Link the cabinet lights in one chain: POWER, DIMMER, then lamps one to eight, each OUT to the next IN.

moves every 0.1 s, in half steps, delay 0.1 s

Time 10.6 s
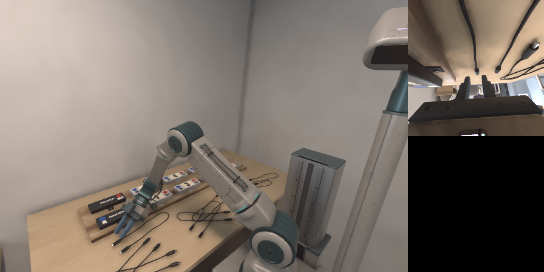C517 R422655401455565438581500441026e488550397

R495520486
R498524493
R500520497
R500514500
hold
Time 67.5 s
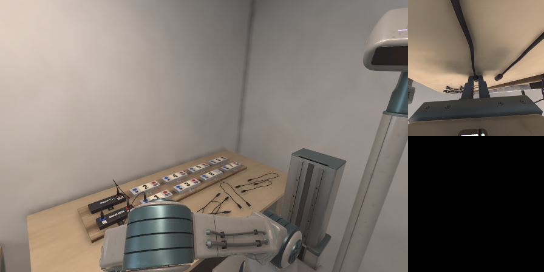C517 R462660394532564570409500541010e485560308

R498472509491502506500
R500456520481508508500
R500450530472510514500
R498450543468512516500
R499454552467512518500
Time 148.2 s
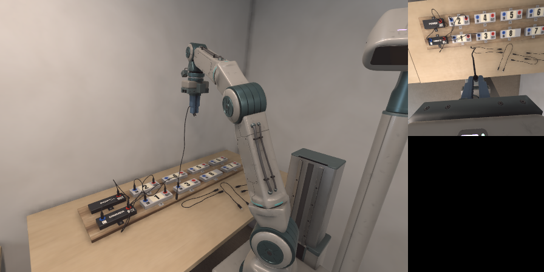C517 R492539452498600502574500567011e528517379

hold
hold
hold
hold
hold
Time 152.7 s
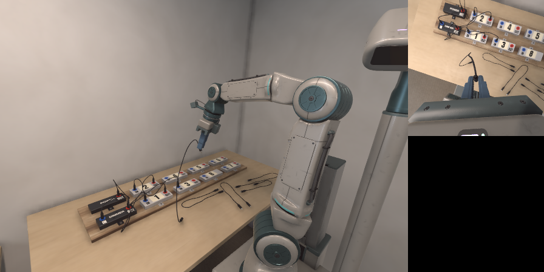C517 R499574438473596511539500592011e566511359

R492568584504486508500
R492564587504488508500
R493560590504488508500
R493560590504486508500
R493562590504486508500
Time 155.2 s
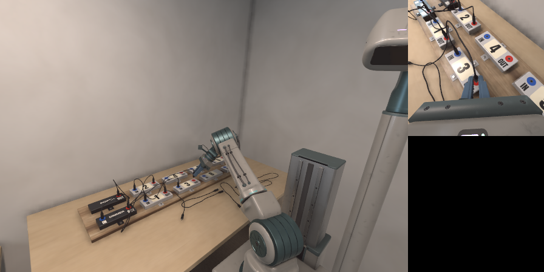C517 R492644509438577486479500598011e524564436

hold
hold
R501506498
R501512498
R500516500
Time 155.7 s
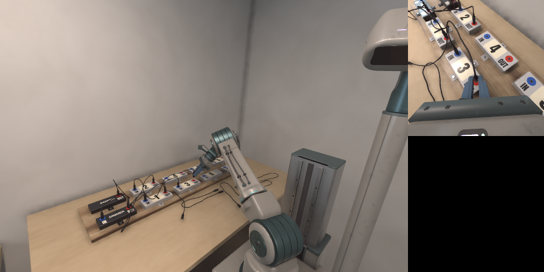C517 R492644509438577486479500598011e524564436

R500516500
R500516500
R500520500
R500524500e492514504
R501528498
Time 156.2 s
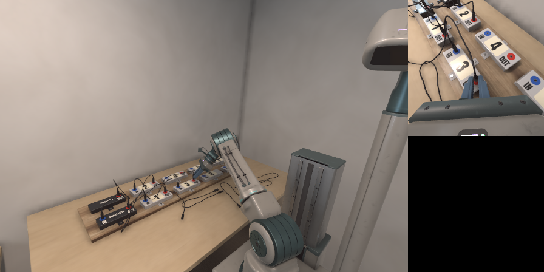C517 R492648509437577486479500598011e524565437

R501532498
R500534500
R500530500
hold
R501516498
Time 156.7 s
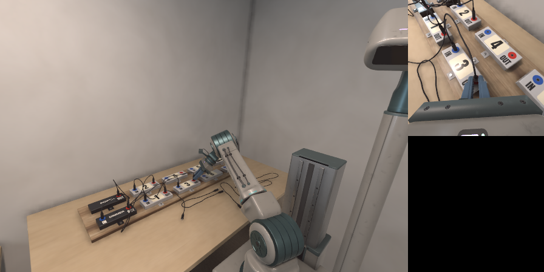C517 R492649509436576487479499598011e524567438

R501506498
R501502498
R501498498
hold
hold
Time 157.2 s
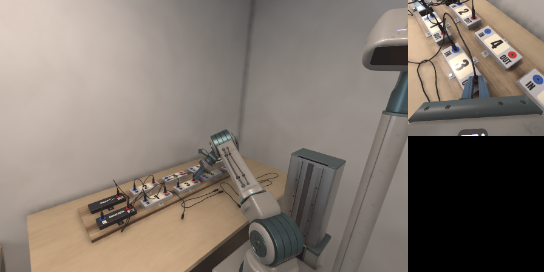C517 R492649509437577487479500598011e524566438

R500502500
hold
hold
hold
R501502498500500500515
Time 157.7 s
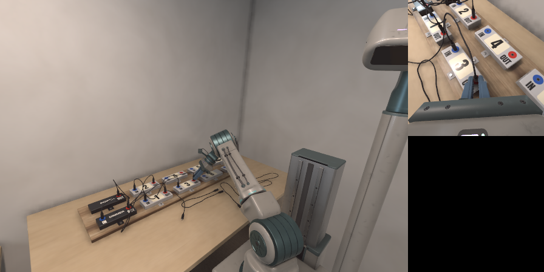C517 R492649509438577486479500598011e523567438

hold
hold
hold
R503496502
R513480502
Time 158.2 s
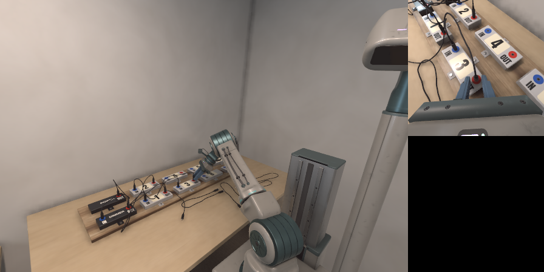C517 R492649509438577486479500598026e523566438

R520466503501502498500
R523460500502510491500
R518462496502518484500
R513468492503524480500
R510476490502528477500
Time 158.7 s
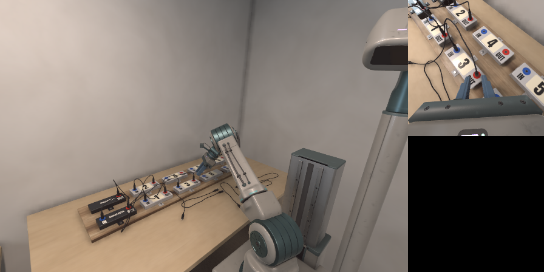C517 R497640509443582493488500599026e523559434

R507478488501530476500
R505480484499530474500
R504480481499528474500
R500482477496528475500
R498484473495530476500
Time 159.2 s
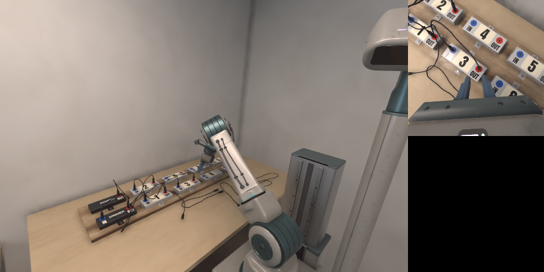C517 R499634505463593506514500599026e514549421

R496486469494530475500
R496490465492530477500e450498457
R493492462492528477500
R491494458490528477500
R489496454488528476500
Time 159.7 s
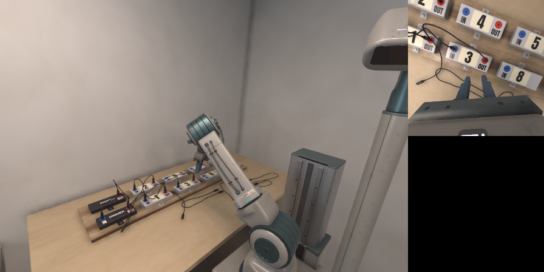C517 R498631496485599507540500592026e502546409

R489498452487530478500
R487500448486530479500
R488504446486530479500
R486508445484528481500
R484510441483528482500
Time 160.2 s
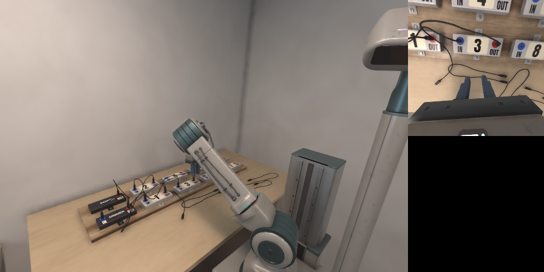C517 R495631482506600496563500577026e492549401

R484512438480530483500
R484514438480530483500e471526486
R483516440481528486500e472528487
R481520438481528486500e476526492
R483522440478530486500e481524496
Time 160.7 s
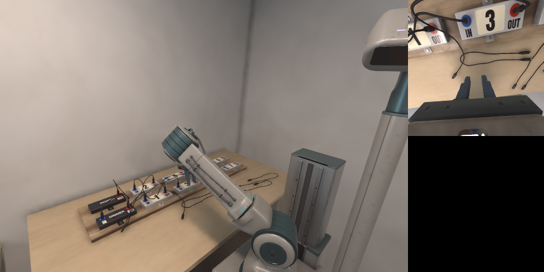C517 R490634466517596476581500558026e484554396

R483524440477530488500
R483526442477528490500
R485528444477528490500
R485532446476530492500
R486534452475530494500
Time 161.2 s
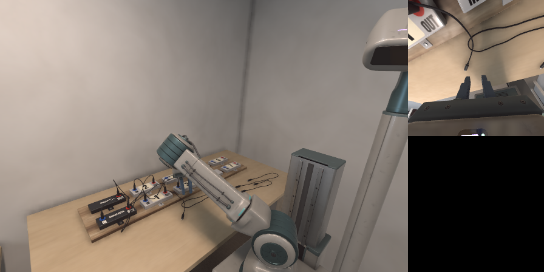C517 R486640451518586453594500534026e480560395

R487536458475530494500
R489538462475528496500
R490540467475528496500e506524532
R494540475476530499500e519516544
R495536484477528500500e525512546
